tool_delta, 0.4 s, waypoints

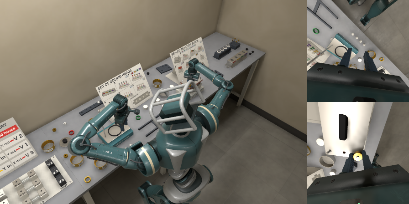R 296 1132 1328, 0 100 1, 90 0 -43, 24. L -169 1003 803, 0 100 1, -30 1 -96, 37. Base. Camera 2094, 0 71 71, 100 0 0

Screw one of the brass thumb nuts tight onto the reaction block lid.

R498500500500500534491 L500500500 B500500500
